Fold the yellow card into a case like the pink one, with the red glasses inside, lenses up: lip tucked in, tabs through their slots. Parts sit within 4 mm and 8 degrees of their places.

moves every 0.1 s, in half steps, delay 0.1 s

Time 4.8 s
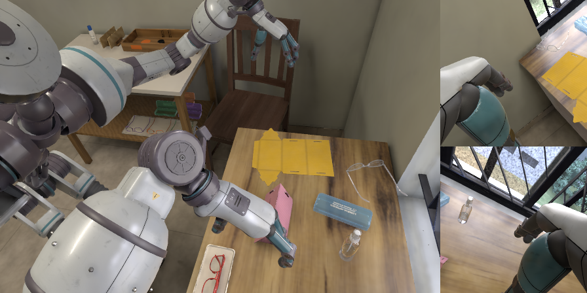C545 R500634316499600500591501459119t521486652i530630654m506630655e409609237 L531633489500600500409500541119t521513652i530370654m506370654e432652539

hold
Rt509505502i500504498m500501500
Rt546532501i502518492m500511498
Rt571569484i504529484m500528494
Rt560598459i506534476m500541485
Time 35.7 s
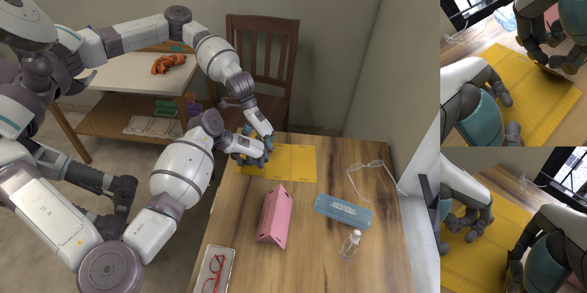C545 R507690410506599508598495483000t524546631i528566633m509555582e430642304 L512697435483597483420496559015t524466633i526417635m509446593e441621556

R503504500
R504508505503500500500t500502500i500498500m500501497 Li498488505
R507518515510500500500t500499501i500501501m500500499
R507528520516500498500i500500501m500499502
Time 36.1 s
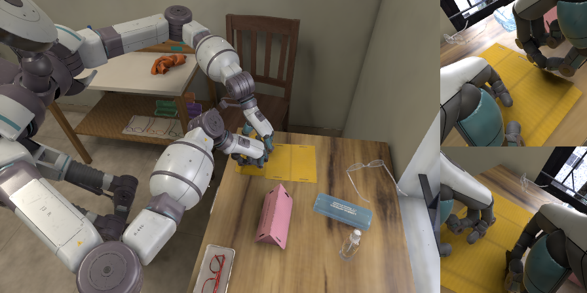C545 R507691411506599510598495483000t525547631i528564634m509556579e430643304 L512697435483597483420496559015t524466633i526417635m509446593e441621556

R507534515518500497500t500500501m500499504
R504532509516500498500t500502500i500498500m500499505
R504530505514500499500t500504499i500496499m500500502
R502524503510500500500t501506498i501495498m500500499
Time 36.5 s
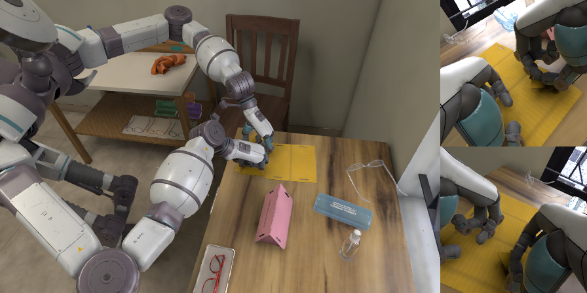C545 R508696414508598520598496482000t525546632i528564635m509555583e427649303 L512697435483597483420496559015t524466633i526417635m509446593e441621556

R503512500504500499500t500502500i500499500m500500496 Li497489505
Rt500502500m500500499
Rt500504498i500497498
Rt501506498i501495497m500501500 Li498489505
Rm500501498
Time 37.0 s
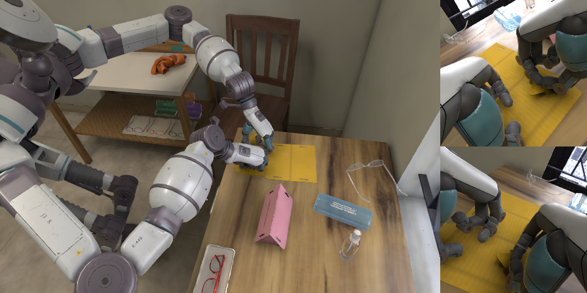C545 R508698415508597524598496482000t524548632i528564635m509555581e425651302 L512697435483597483420496559015t524466633i526417635m509446593e441621556

Rt501505498
Rt501505498
Rt501504498i501497498m500501498
Rt500501500i500500499m500500499 Li498490505
Rt500500499m500499502
Rm500499505
Ri500499500m500499505
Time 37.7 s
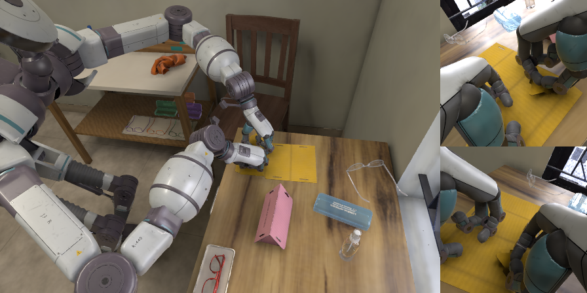C545 R508698415508597524598496482000t524548633i528565635m509556579e425651302 L512697435483597483420496559015t524466633i526417635m509446593e441621556

R503504500t500501500
Rm500500502
Rt501503499i501497498
Rt501502500i501498499m500500499
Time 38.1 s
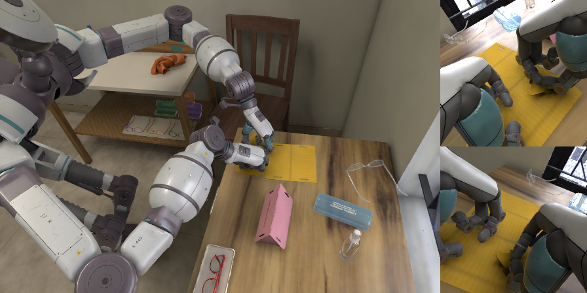C545 R508698415508597524598496482000t524548632i528565635m509555585e425651302 L512697435483597483420496559014t524466633i526417635m509446593e441621556

Ri500498499
Rt500503499i500497499m500500498
Rm500501498
Rt501504498i501496498m500501497
Ri501496498m500501497
R504502499t501505498i501495497 Li498491505
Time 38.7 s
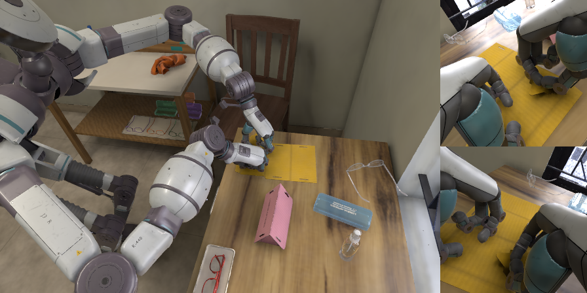C545 R508698415508597524598496482000t524548632i528564635m509556581e425651302 L512697435483597483420496559014t524466633i526417635m509446593e441621556

R504496499t501504499i501497498m500500497
R508478501494500502500t500501500i500500499m500500499e516474505
R511452501487500503500t500502499i500498499m500499503
R515432503480500503500t501504498i500496498m500499503
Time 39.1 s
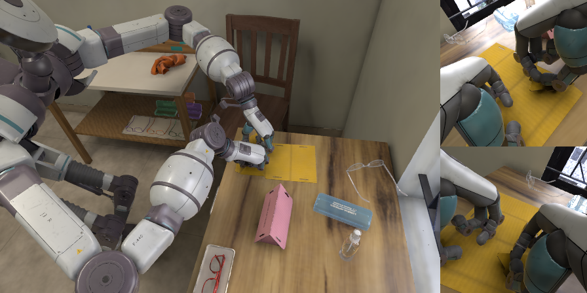C545 R508695415508597522598496482000t524548633i528565635m509556578e426649302 L512697435483597483420496559014t524466633i526417635m509446593e441621556

R514430505478500504500m500500501
R511452501476500505500t501505498i501495498m500501499
R508488497478500504500m500501498e529470528
R505516494482500503500i501495497e517486519
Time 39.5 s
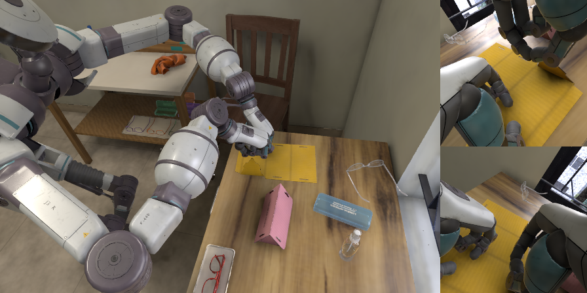C545 R510683414506600507598496483000t524549632i528564635m509556580e434640308 L512697435483597483420496559014t524466633i526417635m509446593e441621555

R504528495i501495497e506498508
R502524496t500501499i500499499m500500498
R502516496t501500500m500499501
Ri500500499m500499504 Li498490504
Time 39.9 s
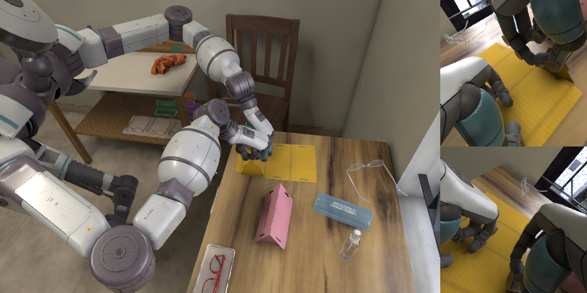C545 R510687413505600501598496483000t524548632i528564635m509556578e436639310 L512697435483597483420496559014t524466633i526417635m509446593e441621555

Rm500499505
Rt500501500i500499500m500500504
R503502498498500501500
R501502492m500500502
